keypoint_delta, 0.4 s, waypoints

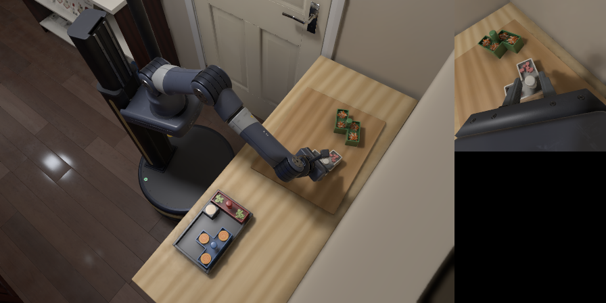R 241 1101 536, 64 66 39, 53 -1 -85, 38. Base. Camera 1175, -8 88 47, 100 9 0

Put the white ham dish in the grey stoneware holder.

R500498501520502466480503530 B500500500
